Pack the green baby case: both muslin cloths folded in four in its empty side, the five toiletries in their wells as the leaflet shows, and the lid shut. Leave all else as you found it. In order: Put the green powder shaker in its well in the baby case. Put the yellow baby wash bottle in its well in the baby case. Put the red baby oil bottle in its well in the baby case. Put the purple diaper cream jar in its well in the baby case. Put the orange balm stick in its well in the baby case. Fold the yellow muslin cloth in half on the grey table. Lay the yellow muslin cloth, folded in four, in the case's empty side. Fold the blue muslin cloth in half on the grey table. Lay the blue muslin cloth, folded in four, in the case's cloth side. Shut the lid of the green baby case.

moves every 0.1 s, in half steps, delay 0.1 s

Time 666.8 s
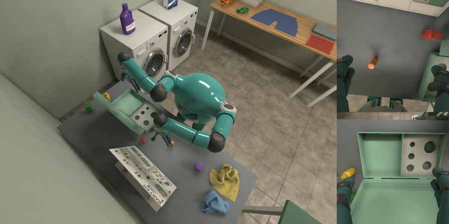C560 R440722435500600500581500441126t500425646i512574647m488574647e491677383 L493750350500600501419499559126t500575645i512426647m488426647e562688318

hold
B499498499
B496493498
B492485496
B488478494
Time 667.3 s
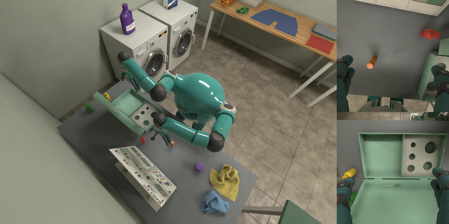C560 R439722439500600501580500441126t500425646i512574647m488574647e489677387 L492750352499600501419499559126t500575645i512426647m488426647e560688321

B485472492
B483469490
B482467490
B482468490
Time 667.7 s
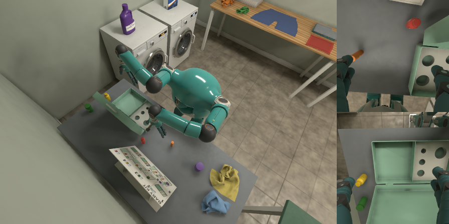C560 R432722456500600500579500438126t500425646i512574647m488574647e482677402 L483750368500600501421499561126t500575645i512426647m488426647e551688335

B483469491
B485473492
B488478494
B492484495
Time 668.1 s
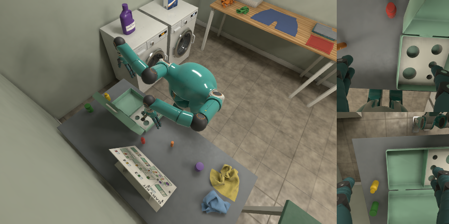C560 R427722472501600500577500437126t500425646i512574647m488574647e475677417 L476750383500600501423499563126t500575645i512426647m488426647e543688348

B496492497
hold
hold
R481510487499500503500t500504500i500496500m500496500 L519498484500492500500t500496500i500504500m500504500 B500500500
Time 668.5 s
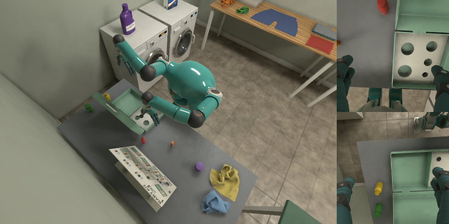C560 R426722474500600500577500436126t500425646i512574647m488574647e474677419 L475750385500600501422499563126t500575645i512426647m488426647e541688350

R453524480497500504500t500512500i500488500m500488500 L538494473500484500500t500488500i500512500m500512500
R428536470495500504500 L556492460500476500500t500488500i500512500m500512500
R415542460494500505500t500510499i500489499m500489499 L571490449500470500500t500490500i500511500m500511500
R406548456494500507500t500507499i500490499m500490499e453532502 L580490440500466500500t500493500i500511500m500511500
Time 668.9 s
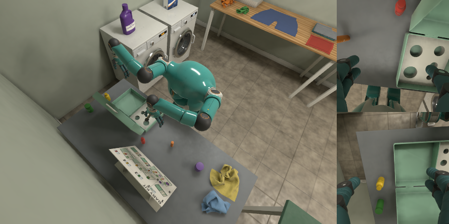C560 R412729468498600497577500436107t500437646i512561647m488561647e467683419 L486748377499600500413499550107t500563646i512439647m488439647e554687344

R399552455493500508500t500506500i500489500m500489500e452528507 L584488439499464498500t500494500i500511500m500511500
R396552454493500508500t500506500i500488500m500488500 L584486439499464498500t500494500i500511500m500511500
R396552452493500508500t500506500i500487500m500487500 L586488438501464497500t500494500i500511500m500511500e601494484
R397552449493500508500t500507500i500488500m500488500 L586488438501464497500t500493500i500511500m500511500
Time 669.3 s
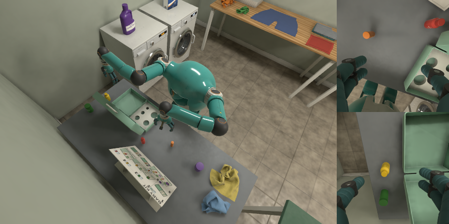C560 R391740458494600493577500436087t500444646i512548647m488548647e456690421 L504746364499600500403499525087t500556646i512451647m488451647e575685338

R400552447491500509500t500508500i500489500m500489500 L584486439500466500500t500492500i500511500m500511500
R401554445491500509500t500509500i500495500m500495500 L579488443500468500500t500492500i500511500m500511500
R404554441493500508500t500509500i500495500m500495500 L575490447499468498500t500491500i500512500m500512500
R406554436493500508500t500509500 L563492455499472498500t500491500i500511500m500511500
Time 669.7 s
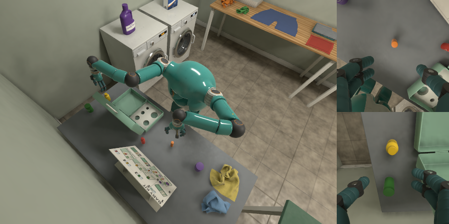C560 R370752446490599487577500436068t500454646i512539647m488539647e444699425 L522743351499600500400499500066t500547646i512464647m488464647e596688338

R409554432493500508500t500499500i500499500m500499500 L546494465499480498500t500491500i500505500m500505500
R415552432493502508500t500506499i500493499m500493499 L525496482t500490500i500504500m500504500
R423548435493502508500t500503500i500499500m500499500 Lt500489500
R439540445493500508500t500505500 Lt500494499i500507499m500507499
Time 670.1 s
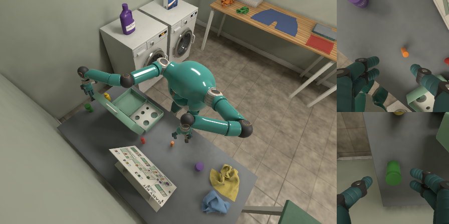C560 R352763431485597483577500436058t500459645i512534646m488534646e434709432 L528742347500600500400500491048t500535646i512470647m488470647e603689339

R454530458t500504500i500499500m500499500 L500500500500500500500i500501500m500501500
R473516475497500504500t500502500i500502500m500502500 Lt500495499i500504499m500504499
R491504491 L500500500t500497500i500498500m500498500
hold
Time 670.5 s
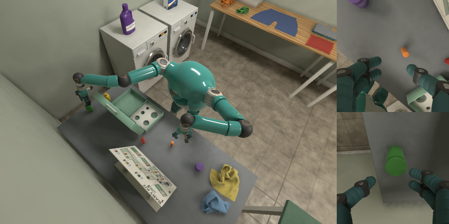C560 R346767425483597480577500436057t500462645i512536646m488536646e430713436 L528742347500600500400500491039t500530645i512473646m488473646e603689339

hold
R503510496
R505524496
R506538495
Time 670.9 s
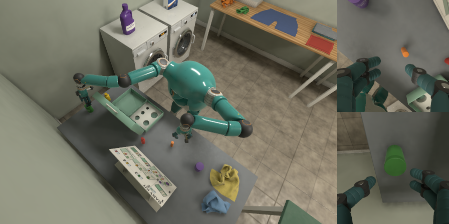C560 R346771424483597480577500436057t500462645i512536646m488536646e431714435 L528742347500600500400500491040t500529645i512472646m488472646e603689339

R506544495
R505546496
R502544499t500504500i500496500m500496500
R500536500t500505500i500495500m500495500
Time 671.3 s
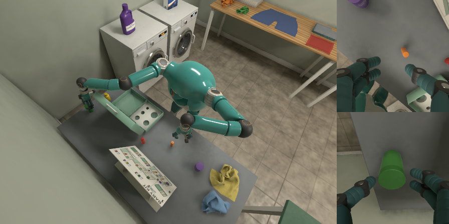C560 R347779424483597480577500436057t500463645i512536646m488536646e431719433 L528742347500600500400500491040t500529645i512472646m488472646e603689339

R500526500
R501512497t500505500i500495500m500495500
Rt500505500i500495500m500495500
R500500500t500505500i500495500m500495500
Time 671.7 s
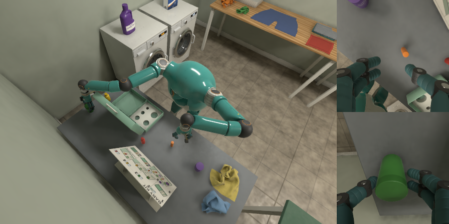C560 R347783423483597480577500436045t500468645i512530646m488530646e431721433 L528742347500600500400500491040t500529645i512472646m488472646e603689339

Rt500505500i500495500m500495500
Rt500499500i500501500m500495500
Rt500499500i500501500m500495500
Rt500504500i500498500m500499500
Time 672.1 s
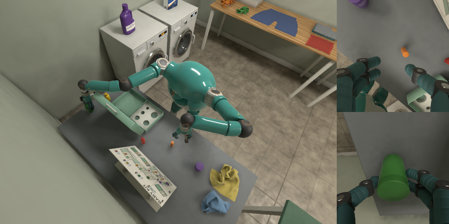C560 R347783423483597480577500436042t500469646i512530647m488526647e431721433 L528742347500600500400500491040t500529645i512472646m488472646e603689339

Rt500512498i500492499m500495499
Rt500518495i500487497m500491497e498494501
Rt500515495i500489497e498478505 Le499494503
R500502500t500511497i500490498m500492498e495464509
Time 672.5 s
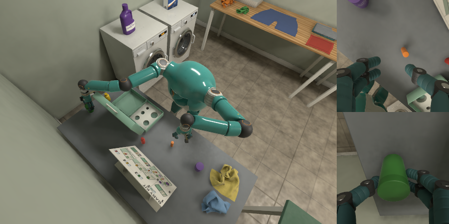C560 R347783423483597480577500436038t500472645i512529647m488526646e431719434 L528742347500600500400500491040t500529645i512472646m488472646e603689339

Re497458512
Re496460515
R501502502t500512496i500489497m500491497e495462518
R502502499t500511497i500490498m500492498e491466519
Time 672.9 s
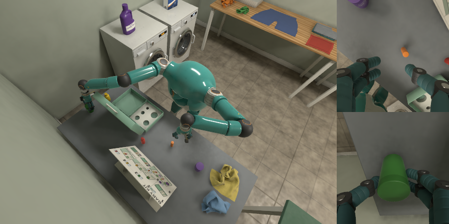C560 R347783423483596480577500436038t500472645i512528646m488526646e430710437 L528742347500600500400500491040t500529645i512472646m488472646e603689339

Re491468522
Ri500491498e490470525
R500502500e490480520
Rt500514496i500489498m500491498e493492510
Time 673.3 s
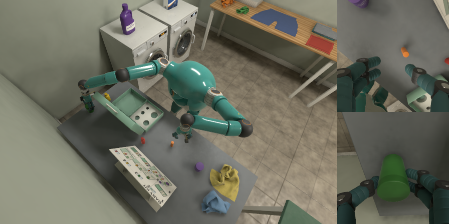C560 R347783423483596480577501436038t500472645i512528646m488526646e428704442 L528742347500600500400500491040t500529645i512472646m488472646e603688339

Rt500513497i500490498m500492498
Rt500511497i500491498m500493498
Rt500513497i500490498m500491498
Rt500512497m500492498
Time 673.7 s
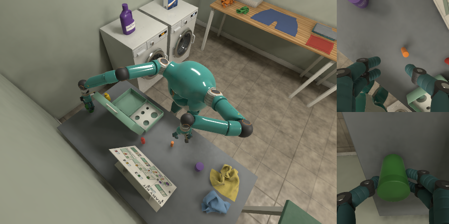C560 R347783423483596480577501436038t500472645i512528646m488526646e428703442 L528742347500600500400500491040t500529645i512472646m488472646e603689339

R500494500t500513497m500491498
R500474500t500514496i500488498m500490498e506492495
R500452500i500489498m500491498e510486489
R504434503500498500500t500511497i500490498m500492498e516482486
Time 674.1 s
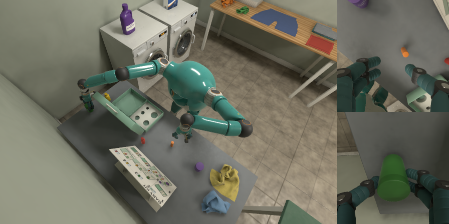C560 R347776424483596480577501436038t500472645i512529647m488526646e429702441 L528742347500600500400500491040t500529645i512472646m488472646e603689339

R512428512499494498500t500512496i500489497m500491497e519472489
R527432525500488500500t500514496i500488497m500490497e527460483
R543440540500480500500t500516495i500487496m500489497e534458478
R561456555502472499500e538456478
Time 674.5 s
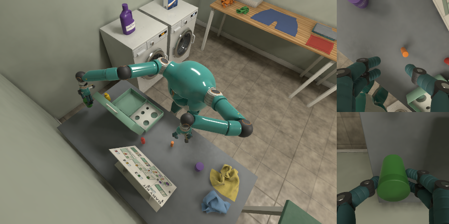C560 R353764429485597479582500443038t500472645i512528647m488526646e435694437 L528742347500600500400500491040t500529645i512472646m488472646e603689339

R573460561500468500500e542442487
R584470562500464500500i500487497e545434497
R593476552502462499500e548434499
R600482535502462499500e554448488
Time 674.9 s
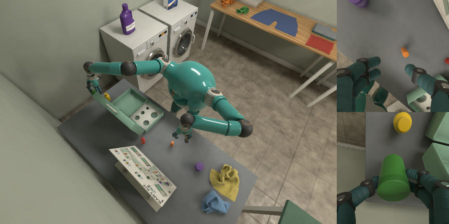C560 R370756441490596475594501466038t500472645i512528646m488526646e445681435 L528742347500600500400500491040t500529645i512472646m488472646e603689339

R608484518502462499500e563466470
R608492500502462499500e565492454
R606498481501462497500e569508445
R606504466501464497500e576514445
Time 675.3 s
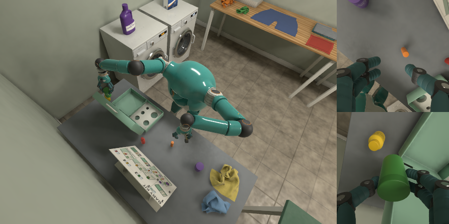C560 R393754442497596473600501493038t500472645i512528646m488526646e459677427 L528742347500600500400500491040t500529645i512472646m488472646e603689339

R602508454502466499500e582522444
R598510445502468499500e585530447
R594514441501468497500e585538451
R590518438501468497500e588544457
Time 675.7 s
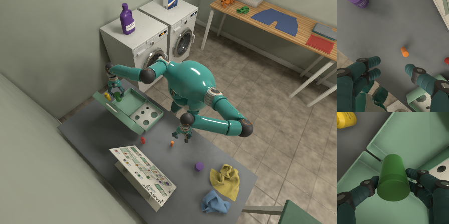C560 R415756431504597474598501518038t500472645i512528646m488526646e478683415 L528742347500600500400500491040t500529645i512472646m488472646e603689339

R587520435500470500500e594552460
R587522431500470500500e592554470
R585522431499472498500e591544482
R579524434499472498500
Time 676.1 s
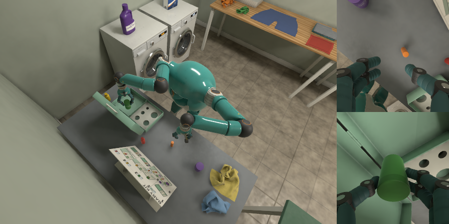C560 R436762415510597476591501542038t500472645i512528646m488526646e499694409 L528742347500600500400500491040t500529645i512472646m488472646e603689339

R568522442499476498500e571522500
R556518454499480498500e554508506
R538512469500486500500e538504506
R517506485
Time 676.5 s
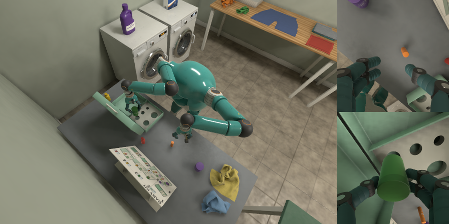C560 R447765407513597478585500553038t500472645i512528646m488526646e512697409 L528742347500600500400500491040t500529645i512472646m488472646e603689339

hold
hold
hold
hold
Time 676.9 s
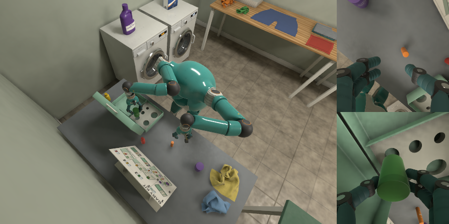C560 R447765406513597478585500553038t500472645i512528646m488526646e512698409 L528742347500600500400500491040t500529645i512472646m488472646e603689339

hold
B499504502
B498511504
B497520508
B496526510
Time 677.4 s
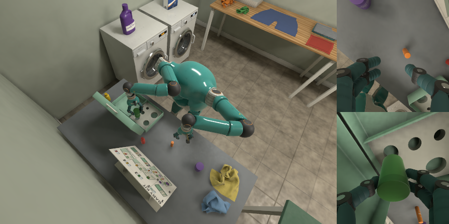C560 R451765403514597478584500554038t500472645i512528646m488526646e517698407 L533742345500600500401500490040t500529645i512472646m488472646e608689337

B495530512
B495529511
B496526510
B497520508
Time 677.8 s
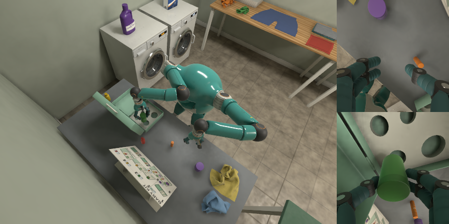C560 R466765392514597479582500557038t500472645i512528646m488526646e529698399 L550742337499600500401500486040t500529645i512472646m488472646e623689333

B498513506
hold
hold
hold
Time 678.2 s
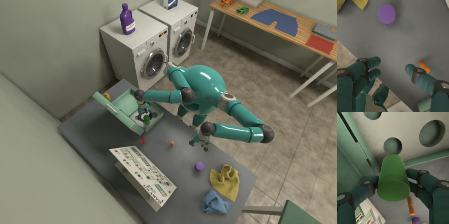C560 R468765391514597479582500558038t500472645i512528646m488526646e533698397 L552742336500600500401500485041t500529645i512472646m488472646e628689332

hold
hold
hold
hold
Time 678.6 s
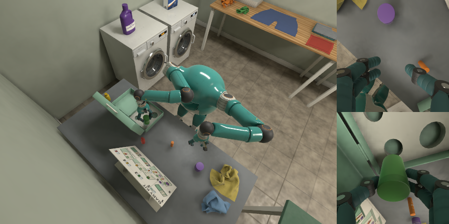C560 R468765391515597479582500558038t500472645i512528646m488526646e533698397 L552742336500600500401500485041t500529645i512472646m488472646e627689332

R495508509
R493518514503500501500
R492526515
R493532514
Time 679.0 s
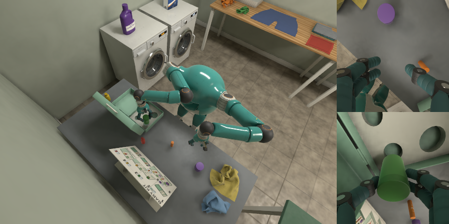C560 R467769393514597480582500558038t500472645i512528646m488526646e531699396 L552742336500600500401500485041t500529645i512472646m488472646e627689332

R494532511
R497532508501500502500
R499528503
R500524500
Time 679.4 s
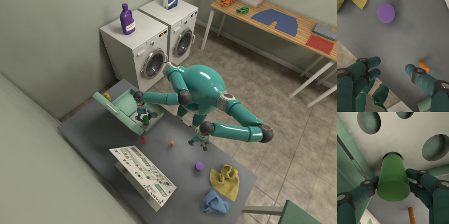C560 R466776395514597480582500558038t500472645i512528646m488526646e530703395 L552742336500600500401500485041t500529645i512472646m488472646e627689332

R500516500
R500510500
R500506500
hold
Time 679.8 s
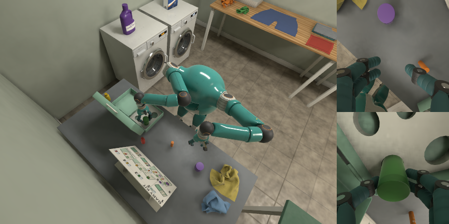C560 R466778395514597480582500558038t500472645i512528646m488526646e530704395 L552742336500600500401500485041t500529645i512472646m488472646e627689332

hold
hold
R498512501t500508498i500493499m500494499
R498522501t500499500i500499500m500499500
R500518500t500498500i500501500m500501500
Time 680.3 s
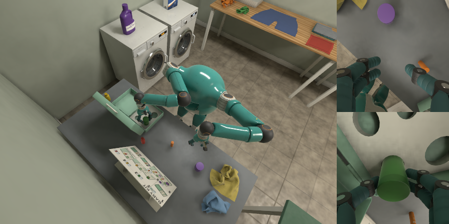C560 R466780395514597480582500558038t500472645i512529647m488526646e529706394 L552742336500600500401500485041t500529645i512472646m488472646e627689332

R502502499t500497500i500503500m500503500
R502486499t500497500i500504500m500504500
R500470500t500497500i500504500m500504500e503478505
R496454502i500502500e499470507
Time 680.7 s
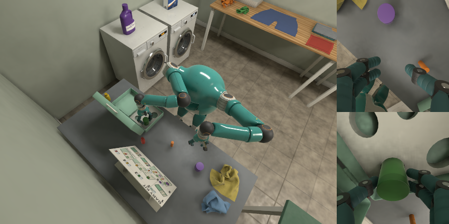C560 R466779395514597480582500558045t500468645i512532647m488529646e529704395 L552742336500600500401500485041t500529645i512472646m488472646e627689332

R491448509500502500500t500499500m500503500e494468507
R474452521502504499500e478464504
R456460534502508499500
R433474551503512501500
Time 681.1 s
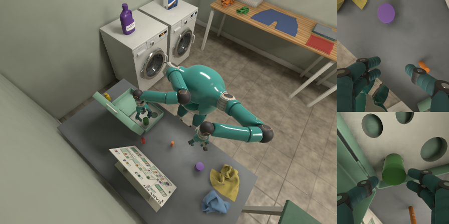C560 R460768399513597480584500555049t500467645i512533647m488532646e524697395 L552742336500600500401500485041t500529645i512472646m488472646e627689332

R416486566505516502500
R407494575506518504500
R405496575509518505500e398490508
R403496576509518505500e397492515
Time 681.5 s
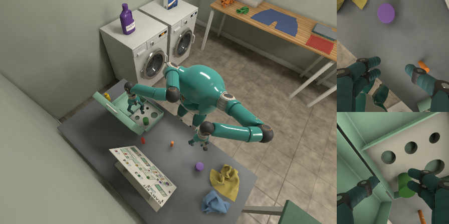C560 R441766414509598483590500544049t500467645i512533647m488532646e503694396 L552742336500600500401500485041t500529645i512472646m488472646e627689332

R401496577509518505500e396496522
R401498577509518505500e397508526
R400496574508518503500e398512532
R398498570508518503500e401512540
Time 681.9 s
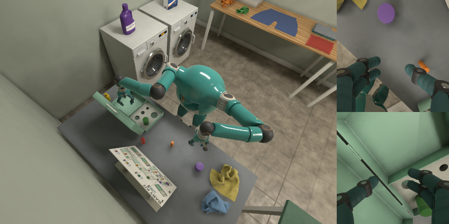C560 R419765430505599488595499532049t500467645i512533647m488532646e480695401 L552742336500600500401500485041t500529645i512472646m488472646e627689332

R397498568509516505500
R396498566509516505500
R394498561508518503500
R396500556508518503500
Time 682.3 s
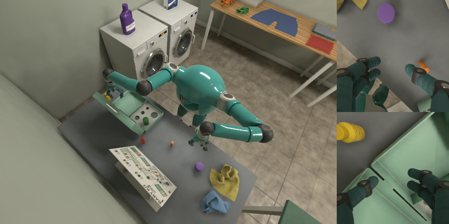C560 R396765444502600494598499519049t500467645i512533647m488532646e460699412 L552742336500600500401500485041t500529645i512472646m488472646e627689332

R402502550508514503500
R419502540508512503500
R438502529506510504500
R467500513
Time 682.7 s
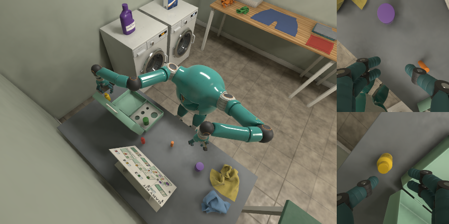C560 R378765454501600500600499510049t500467645i512533647m488532646e447705425 L552742336500600500401500485041t500529645i512472646m488472646e627689332

R488500503
hold
hold
R503508496
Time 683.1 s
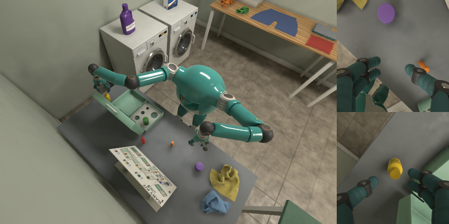C560 R377765454500600500600500509049t500467645i512533647m488532646e446705426 L552742336500600500401500485041t500529645i512472646m488472646e627689332

R504518494
R505532491
R503540492
R502546495
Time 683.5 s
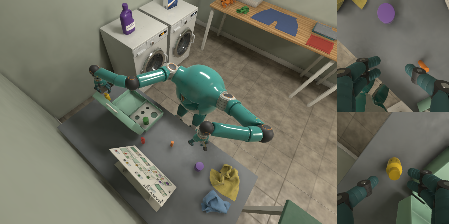C560 R378770453500600500600500510049t500467645i512533647m488532646e446708424 L552742336500600500401500485041t500529645i512472646m488472646e627689332

R502548499
R502544499
R500538500t500504500i500496500m500496500
R500530500t500505500i500495500m500495500
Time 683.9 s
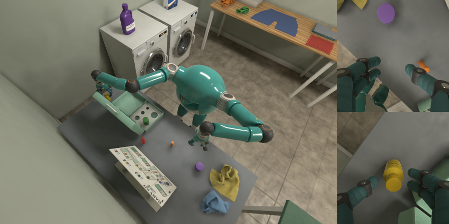C560 R378781452500600500600500509048t500467645i512532647m488532646e446713423 L552742336500600500401500485041t500529645i512472646m488472646e627689332

R499520498i500495500
R500510500t500505500i500495500m500495500
Rt500505500i500495500m500495500
Ri500495500
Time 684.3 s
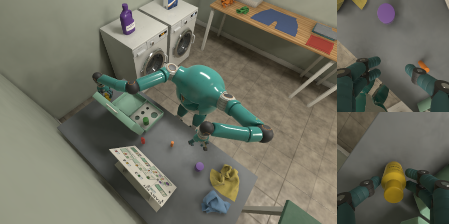C560 R378784452500600500600500510036t500473645i512526647m488526646e446715423 L552742336500600500401500485041t500529645i512472646m488472646e627689332

Rt500505500i500495500m500496500
Rt500499500i500499500m500495500
Rt500501500m500500501
Rt500506498i500495498m500496499
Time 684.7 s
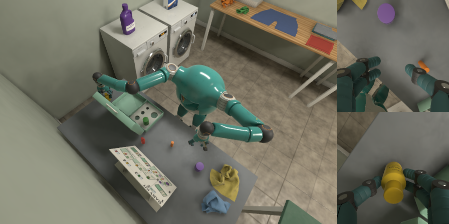C560 R378783452500600500600500510033t500474646i512525647m488523647e446715423 L552742336500600500401500485041t500529645i512472646m488472646e627689332

Rt500514496i500490497m500493497
R500498500t500513496m500492497
R500482500
R502462499m500492498
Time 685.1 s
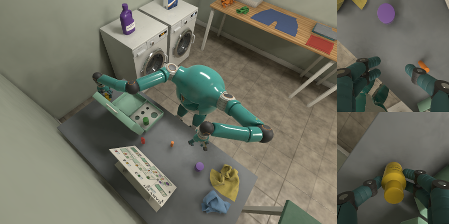C560 R378782452500600500600500510030t500477645i512524646m488523646e446714423 L552742336500600500401500485041t500529645i512472646m488472646e627689332

R504444498
R507432497
R522434490t500513496i500489497m500491497
R539446479t500514495i500488497m500489497
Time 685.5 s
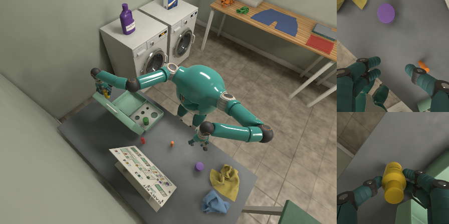C560 R381768451499600500600501509029t500477645i512523646m488522646e449707422 L552742336500600500401500485041t500529645i512472646m488472646e627689332

R560460467t500516494i500487496m500488496
R576472460e564466443
R585484451
R589490445t500515495
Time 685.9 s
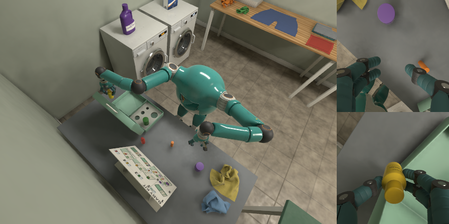C560 R398762442499600500600501510029t500477645i512523646m488522646e462700410 L552742336500600500401500485041t500529645i512472646m488472646e627689332

R588492439
R586492433
R583496432
R581498429
